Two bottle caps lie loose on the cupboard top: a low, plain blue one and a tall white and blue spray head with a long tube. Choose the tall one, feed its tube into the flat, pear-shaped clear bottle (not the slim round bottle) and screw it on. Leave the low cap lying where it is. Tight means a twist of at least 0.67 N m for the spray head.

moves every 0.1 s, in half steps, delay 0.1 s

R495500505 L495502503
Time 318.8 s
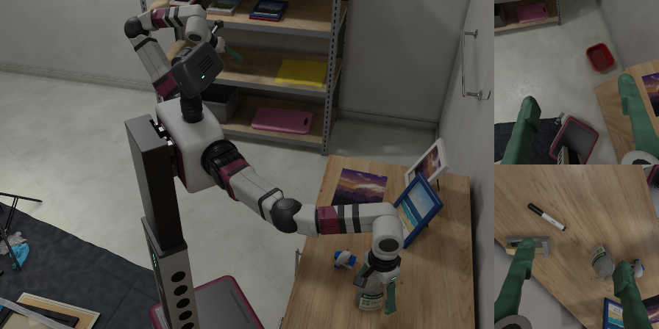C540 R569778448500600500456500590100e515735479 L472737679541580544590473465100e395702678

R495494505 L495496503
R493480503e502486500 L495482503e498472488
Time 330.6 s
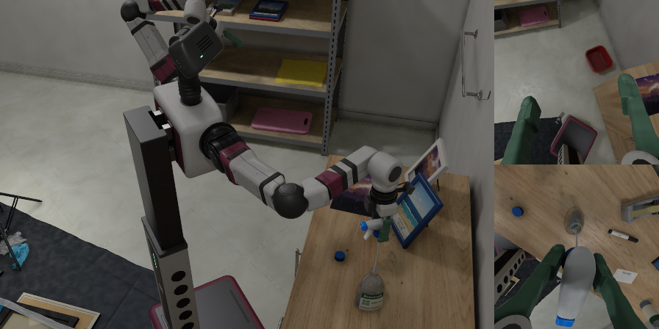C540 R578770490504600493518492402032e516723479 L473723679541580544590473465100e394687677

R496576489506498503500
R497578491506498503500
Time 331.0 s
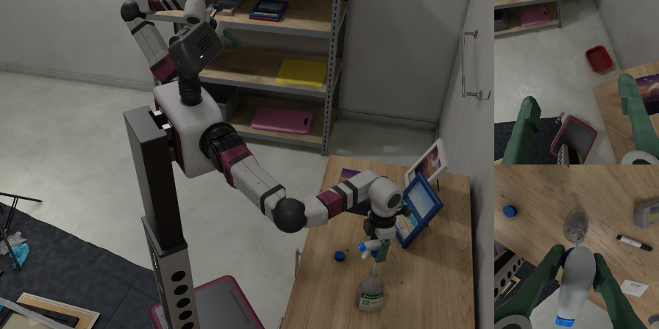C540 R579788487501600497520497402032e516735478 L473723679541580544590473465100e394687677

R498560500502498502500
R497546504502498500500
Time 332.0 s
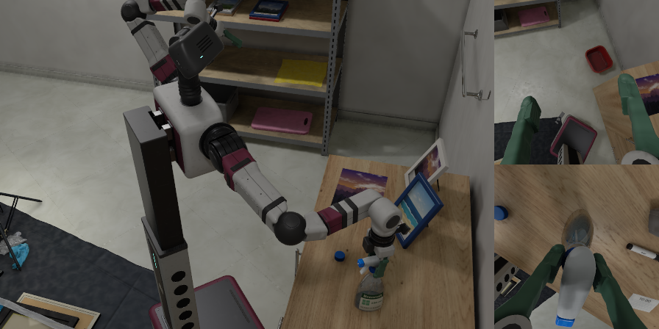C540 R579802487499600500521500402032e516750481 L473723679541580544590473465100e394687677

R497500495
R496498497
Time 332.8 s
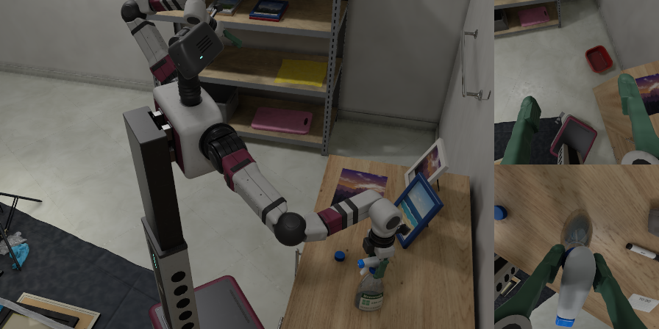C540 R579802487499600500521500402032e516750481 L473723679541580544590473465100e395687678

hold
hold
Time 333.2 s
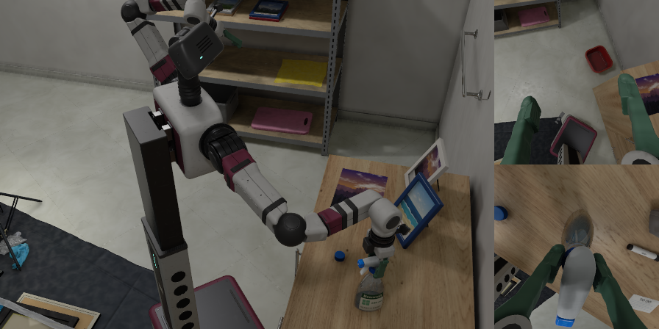C540 R579802487499600500521500402032e517750481 L473722679541579545590473465100e395687678

R498510502
R498516502
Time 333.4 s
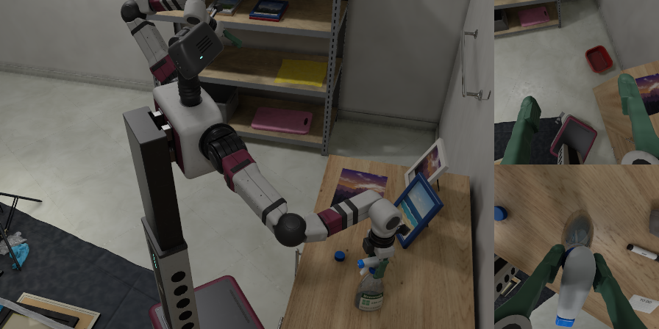C540 R579803487500600500521500402032e517751482 L473722679541580545590473465100e395687678

R498516502
R498516502500504500500
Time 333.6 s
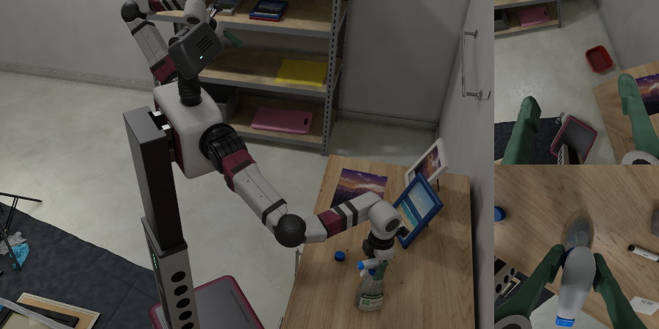C540 R579805487499600500521500402032e517752482 L473723679541580544590473465100e395687678

R498514502500524500500
R498514502500548500500
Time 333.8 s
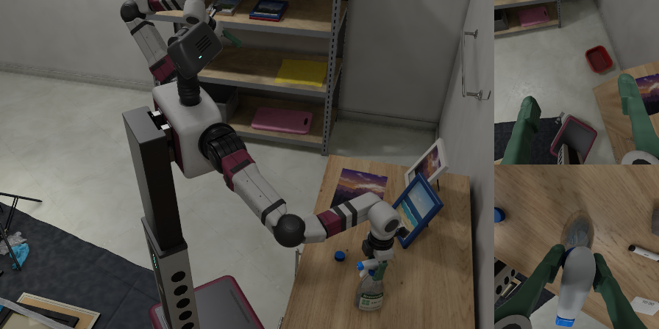C540 R579805487500600500518500402032e517753482 L472723679541579544590473465100e395687678

R500514502500574500500
R500514500502592500500
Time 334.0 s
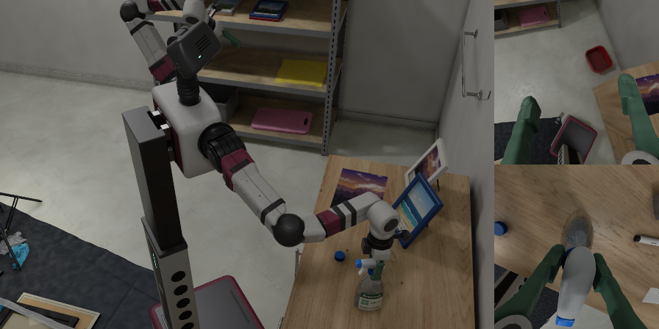C540 R579805487500600499496499400032e517753482 L472723680542579544590473465100e395687678

R498514500502600500500
R498514500502602500500
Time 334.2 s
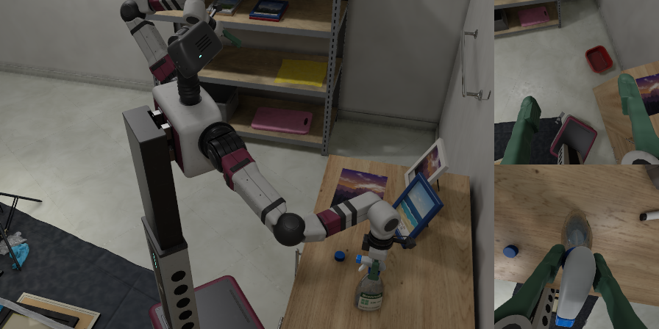C540 R579805487500600499460499408032e517753482 L472723680541580544590473465100e394687677

R498514498502602500500
R501514496500602500500
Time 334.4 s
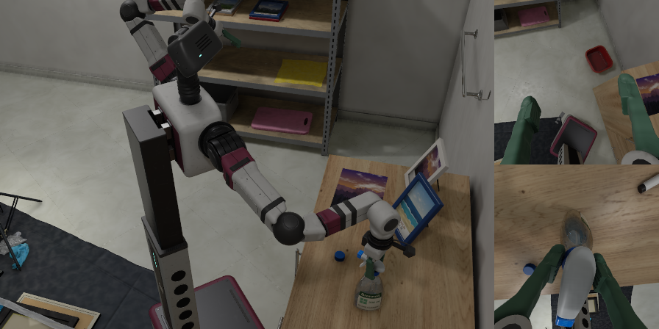C540 R578805488500600500429500430032e516753482 L472723680541580544590473465100e394686677

R501514496500602500500
R501516496500602500500
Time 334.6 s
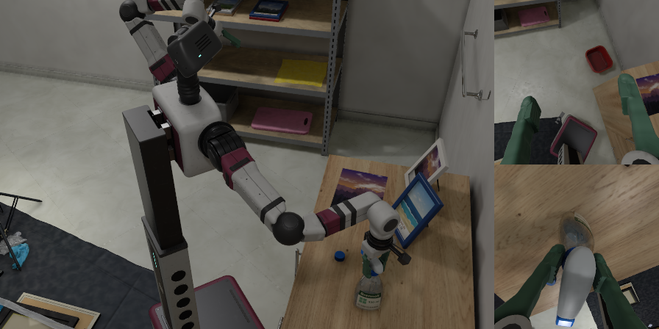C540 R578805488500600500408500462032e516753482 L471723680541579544590473465100e394686677

R501516496500602500500
R499516496500604500500
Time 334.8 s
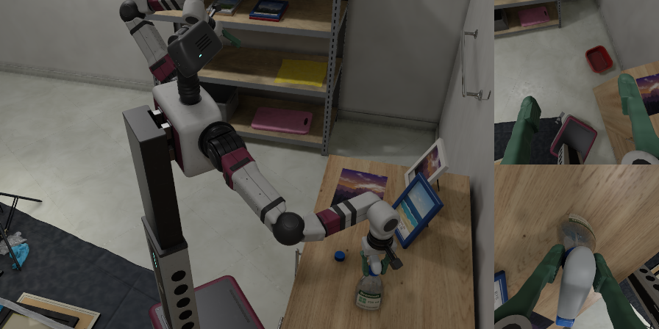C540 R579805488500600500400500499032e516753482 L472723680541580544590473465100e394686677

R499516496502604500500
R499516496502602500500
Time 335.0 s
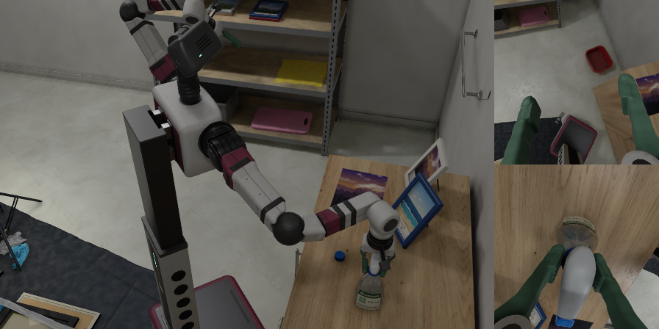C540 R579805488500600500407500537032e516753482 L472723680541580544590473465100e394686677

R500516498500602500500
R500516498500602500500
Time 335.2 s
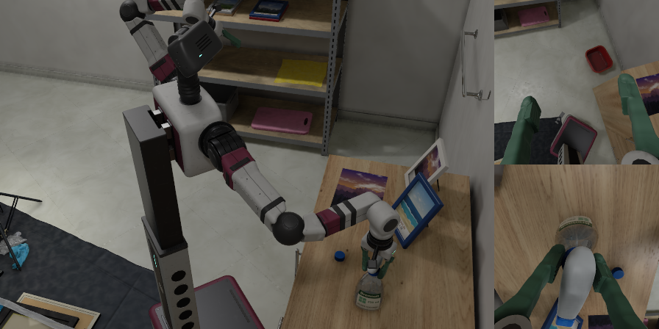C540 R579805488500600500428500569032e516752482 L472723680541580544590473465100e394686677

R500516498500602500500
R500516498500602500500
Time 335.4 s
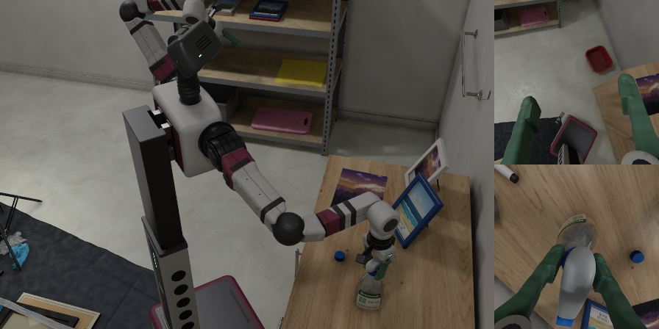C540 R579805488500600500459500591032e516753482 L472723680541579544590473465100e394686677

R500516498500602498500
R499516496500602500500
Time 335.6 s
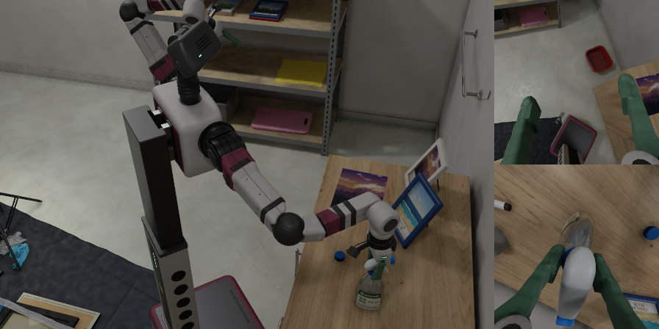C540 R579805488500600500497500600032e516753482 L472723680541579544590473465100e394686677

R499516496500602500500
R501516496500602500500
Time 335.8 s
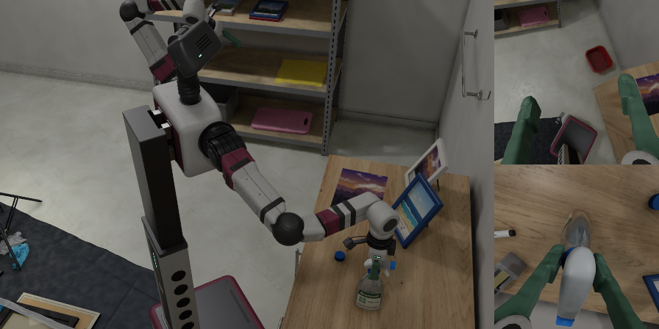C540 R579805488501600500535500594032e516753482 L472723680541580544590473465100e394686677

R501516496502602500500
R501516496502602500500
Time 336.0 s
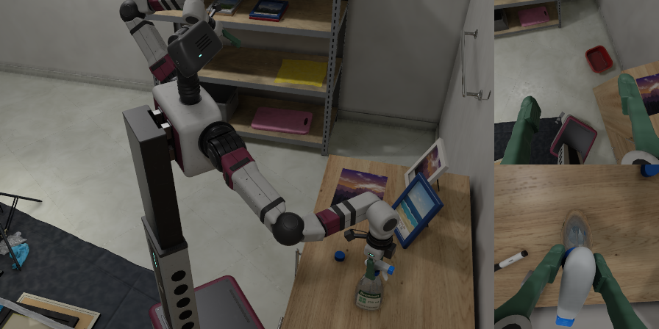C540 R579805488501600499567500574032e516753482 L472723680541580544590473465100e394686677

R500516498502604500500
R498516498502604500500
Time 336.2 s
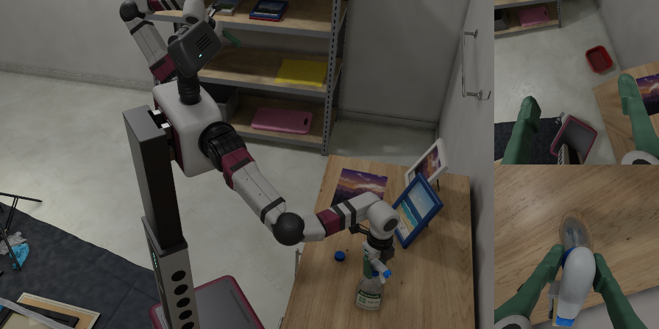C540 R579805488500600499590500543032e516753482 L472723680541580544590473465100e394686677

R498516498502602498500
R498516498500602498500
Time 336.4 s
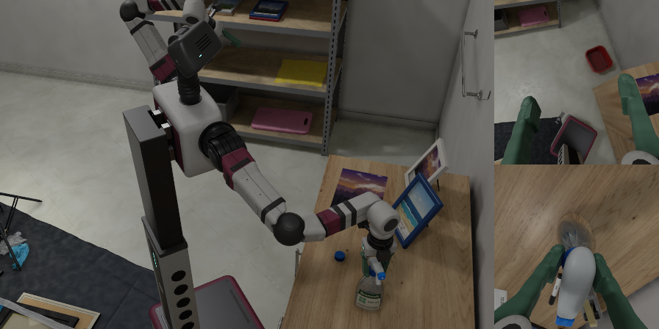C540 R579805488500600499600500506032e516753482 L472723680541580544590473465100e394686677

R498516498500602498500
R498518498502598498500
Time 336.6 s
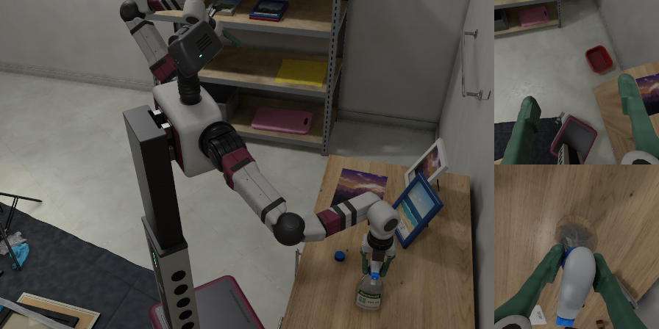C540 R579805488500600499595500468032e516753482 L472723680541580544590473465100e394686677

R498518498500582498500
R498516498500562500500
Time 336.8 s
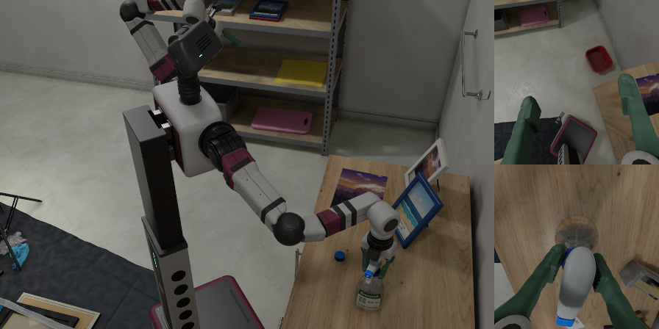C540 R579806488500600499578500437032e516753482 L472723680541580544590473465100e394686677

R498516498500536500500
hold
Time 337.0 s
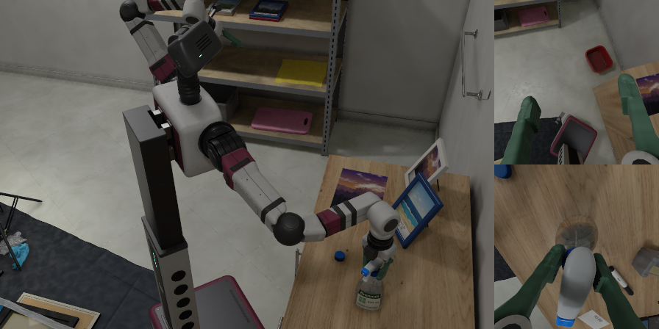C540 R579806488500600499564499423032e516753482 L472723680541580544590473465100e394686677

hold
hold
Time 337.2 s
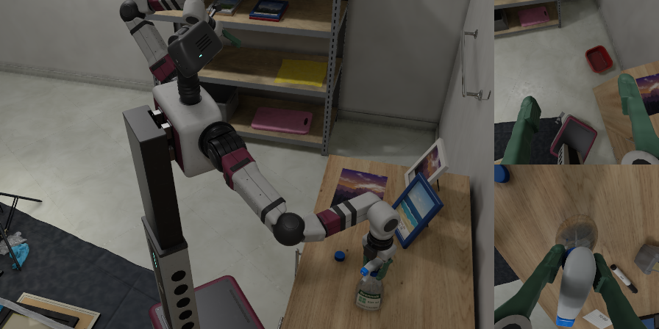C540 R579806488500600499562499422032e516753482 L472723680541580544590473465100e394686677

hold
hold
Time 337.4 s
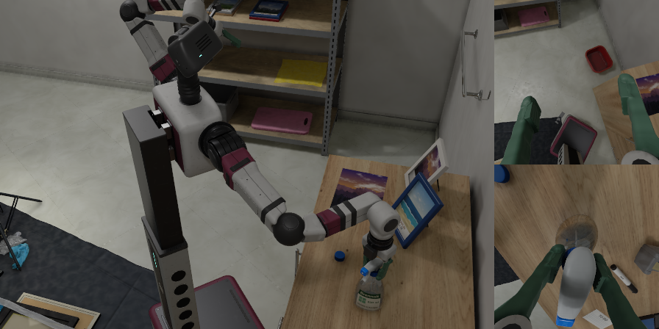C540 R579806488500600499562499422032e516753482 L472723680541580544590473465100e394686677

hold
hold
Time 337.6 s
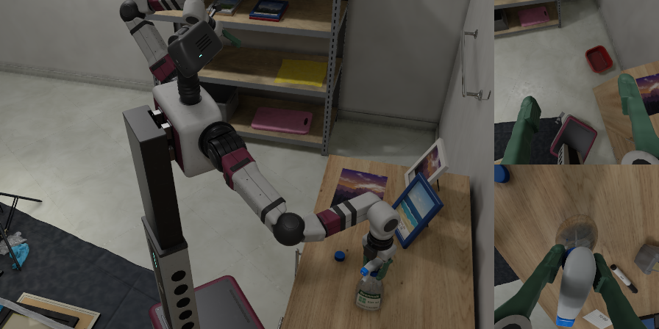C540 R579806488500600499562499422032e516753482 L472723680541580544590473465100e394686677

hold
hold
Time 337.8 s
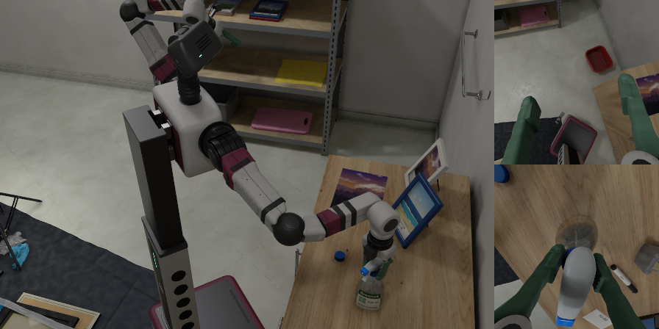C540 R579806488500600499562499422032e516753482 L472723680541580544590473465100e394686677

hold
hold
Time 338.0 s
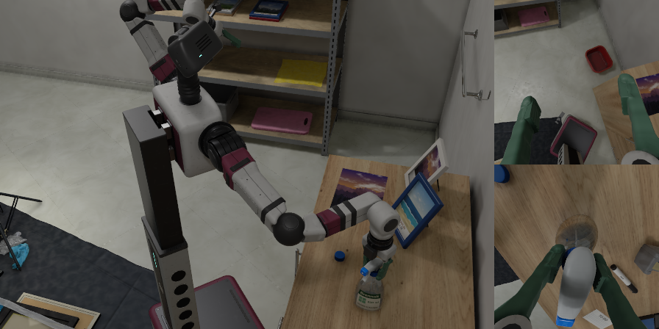C540 R579806488500600499562499422032e516753482 L472723680541580544590473465100e394686677

hold
hold
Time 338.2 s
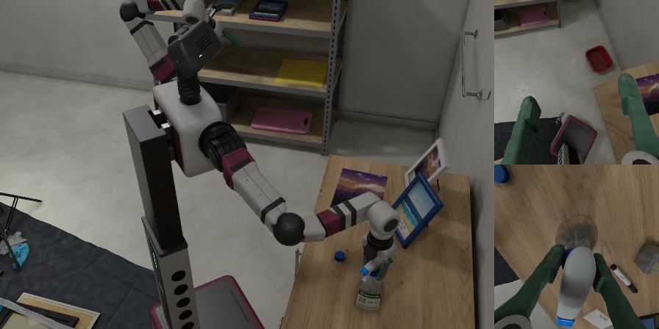C540 R579806488500600499562499422032e516753482 L472723680541580544590473465100e394686677

hold
hold
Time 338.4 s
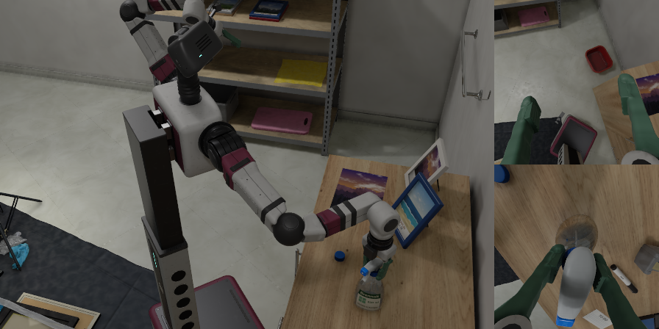C540 R579806488500600499562499422032e516753482 L472723680541580544590473465100e394686677

hold
hold
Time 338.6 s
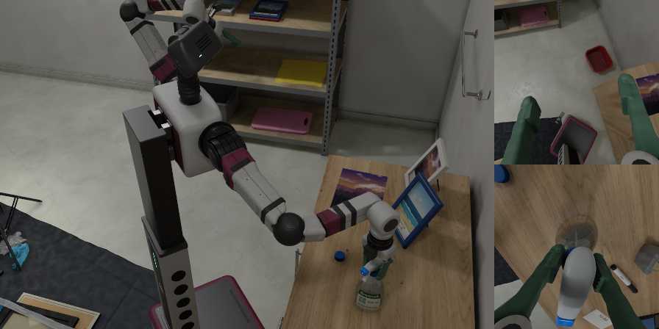C540 R579806488500600499562499422032e516753482 L472723680541580544590473465100e394686677

hold
hold
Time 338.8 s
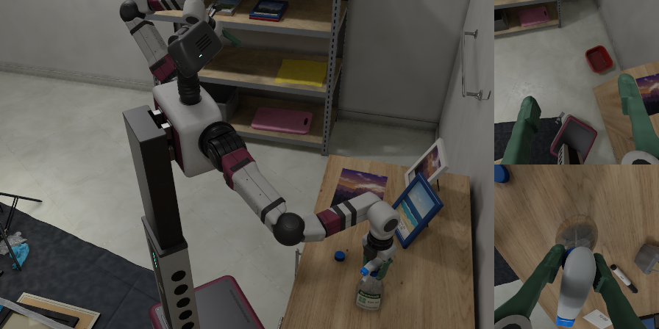C540 R579806488500600499562499422032e516753482 L472723680541580544590473465100e394686677

hold
hold
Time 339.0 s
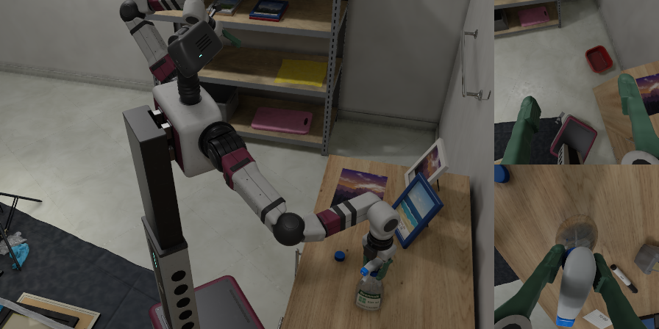C540 R579806488500600499562499422032e516753482 L472723680541580544590473465100e394686677

hold
hold
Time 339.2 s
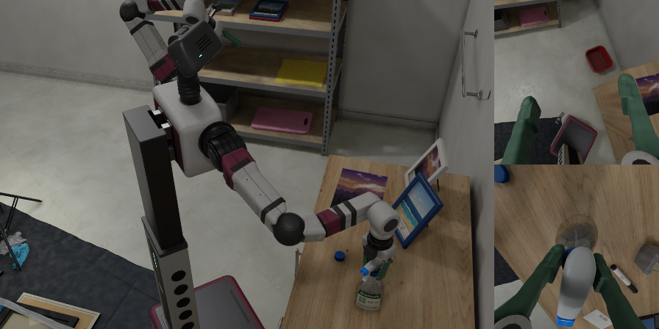C540 R579806488500600499562499422032e516753482 L472723680541580544590473465100e394686677

hold
hold
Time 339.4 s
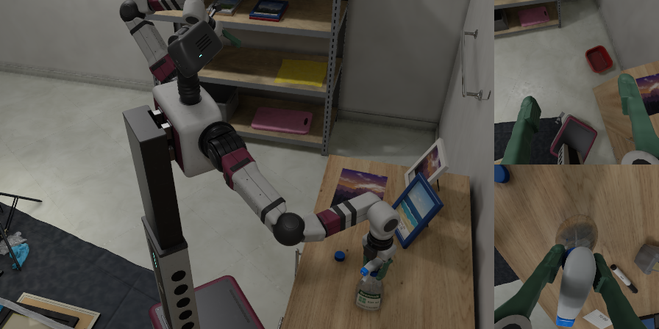C540 R579806488500600499562499422032e516753482 L472723680541580544590473465100e394686677

hold
hold
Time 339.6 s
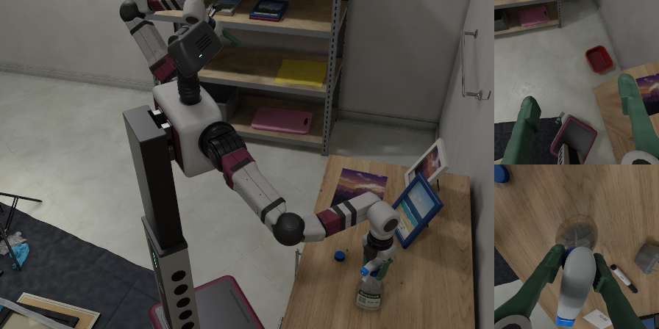C540 R579806488500600499562499422032e516753482 L472723680541580544590473465100e394686677

hold
hold
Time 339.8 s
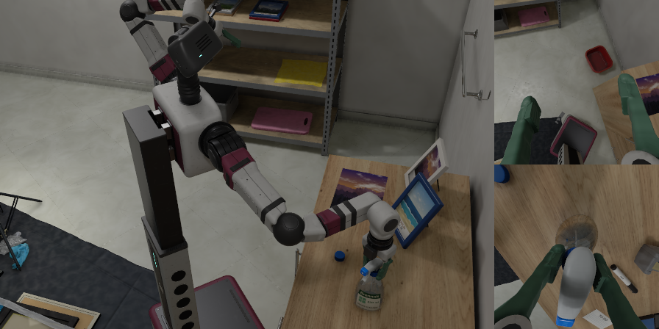C540 R579806488500600499562499422032e516753482 L472723680541580544590473465100e394686677

hold
hold
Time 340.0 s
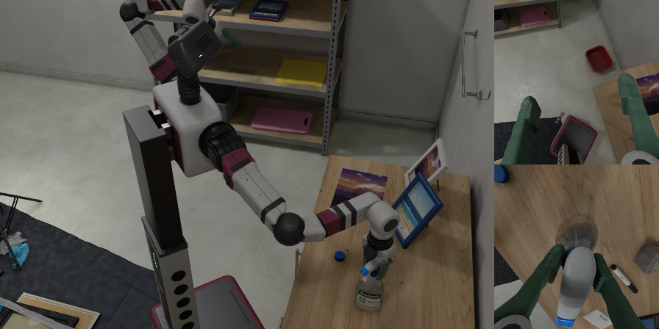C540 R579806488500600499562499422032e516753482 L472723680541580544590473465100e394686677

hold
hold
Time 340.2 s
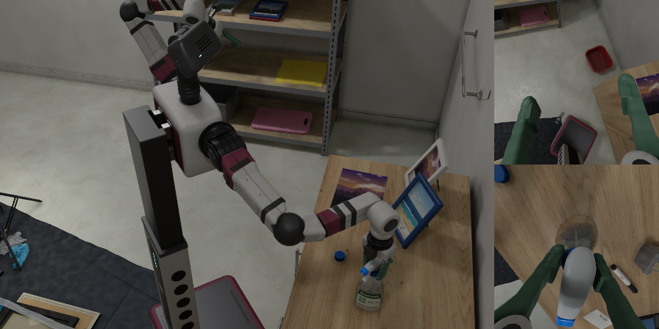C540 R579806488500600499562499422032e516753482 L472723680541580544590473465100e394686677

hold
hold
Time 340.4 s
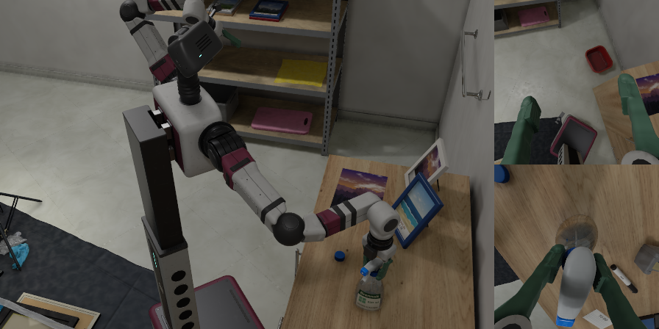C540 R579806488500600499562499422032e516753482 L472723680541580544590473465100e394686677

hold
R498502498 L508504499500506502500
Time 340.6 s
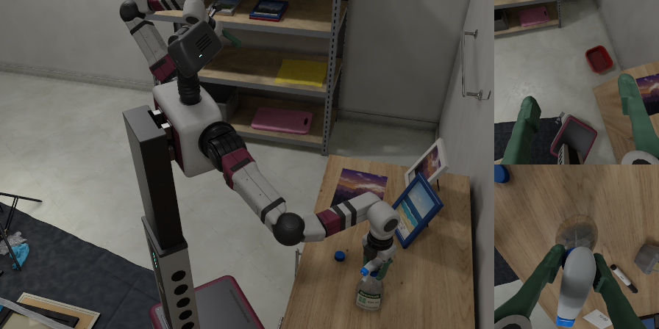C540 R579806488500600499562499422032e516753482 L472723680541580544590473465100e394686677

R498488498502496500500 L518510501500516502500
R500474500504470501500 L529516507499528504500
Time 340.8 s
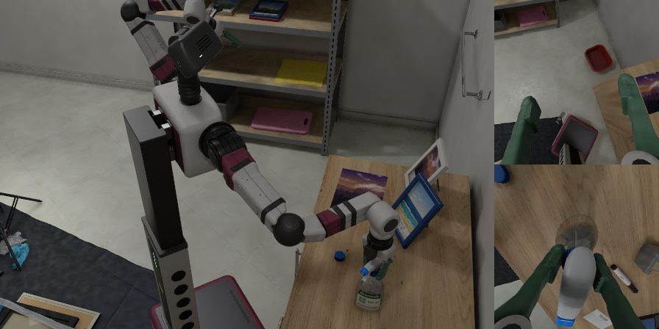C540 R579805487500600500562500422032e516753482 L473723680542580543589474462100e394687677

R499466508508442501500 L536522516499536504500
R503464533510420502500 L539530523497542504500
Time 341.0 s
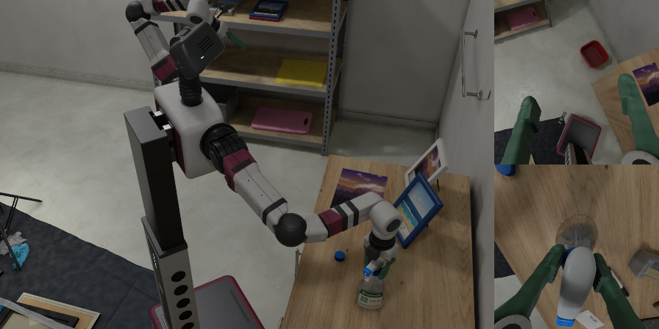C540 R579803487499600502574502433032e516750481 L478725679546581537584475451100e397690682

R508466558512406498500 L540536525498544502500
R513474577515400494500 L536534524498538500500
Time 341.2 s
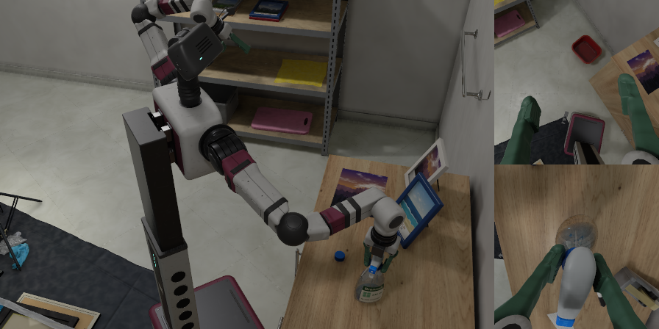C540 R580799491498600506592505461032e518749482 L483728681550582529575476438100e401696689

R516480588517398493500 L530528517500530498500e517526521
R515486592518400491500 L523522510500524498500e505512507
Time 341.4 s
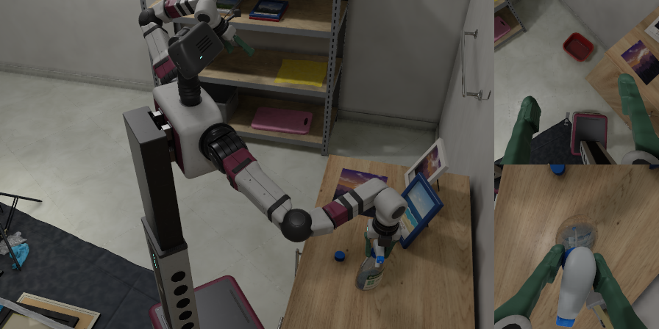C540 R582796500497599511600504499032e521750485 L487732683554582520565475428100e405703695

R511490591520402487500 L516516501500522498500e510524514
R507494592521402481500 L515514496501520496500e535564534
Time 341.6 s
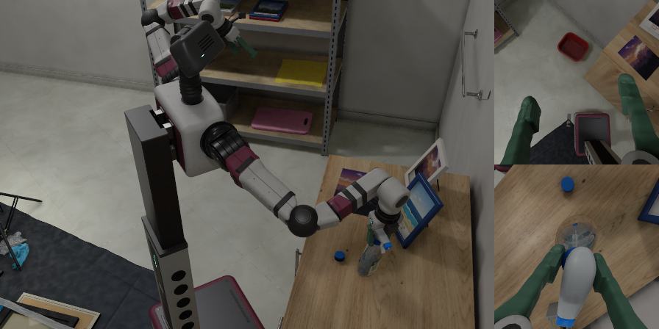C540 R584795511495599516593499537032e525753489 L491734685555582516559475423100e405704696

R506500598522404479500 L516518499501520496500e536570537
R504502606520406477500 L519524505501522496500
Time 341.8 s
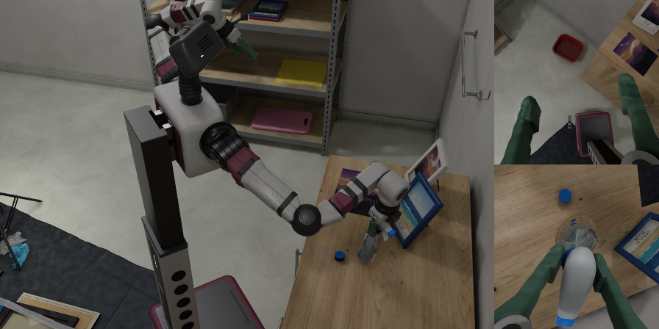C540 R585795521495597522572488568032e528757494 L493736684558581511552474418100e408710700

R504502610521408473500 L525528510501522496500
R500504609519410471500 L533534510499528492500
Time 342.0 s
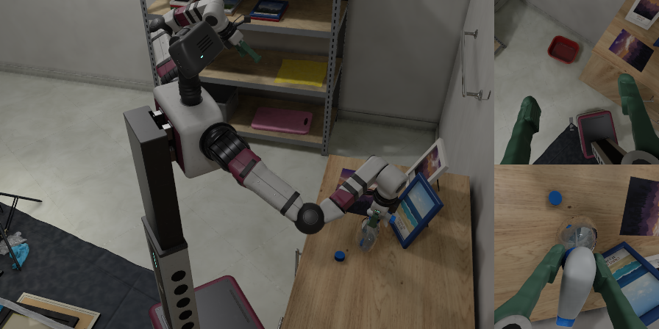C540 R586795533495596528542477588032e531761500 L496738685559580506544474414100e411715702

R496504607519414469500 L539544507498534489500
R492502604520416467500 L546552504498538486500
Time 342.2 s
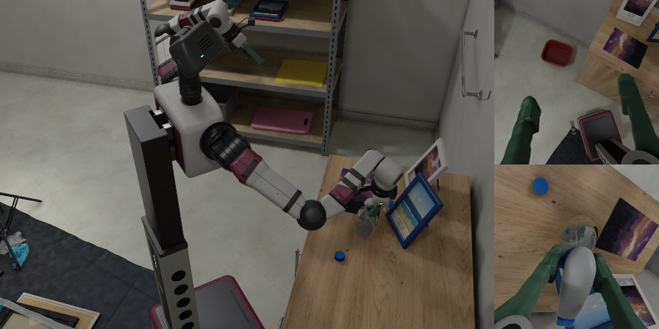C540 R587796546495594533507468594032e533765506 L501743686562578499533472410100e414722704

R492502604518416467500 L553558501501540482500
R496502605514418464500 L555564499501538480500
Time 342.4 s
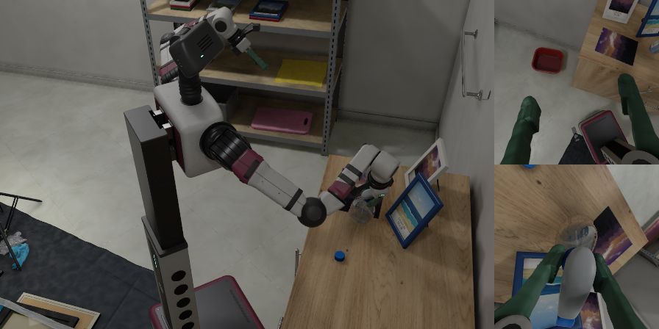C540 R586796558496592538472462588032e534769513 L507749686566574488517470406100e418732705

R501502604513420462500 L556568495499536480500
R507502605509422459500 L554568491499534480500
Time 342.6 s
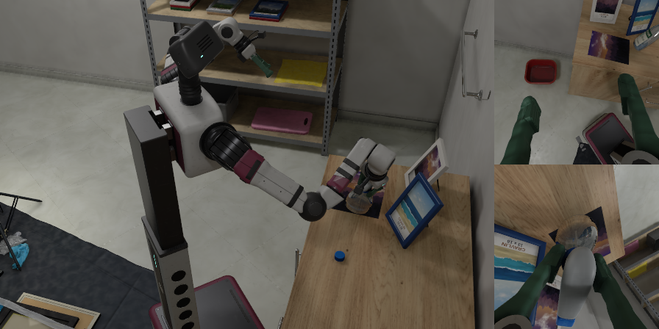C540 R586797569496591541441465573032e535772522 L513756686569569478501470405100e423745705

R509500603507422459500 L553568487500530478500
R509496601501420460500 L552568482500526476500
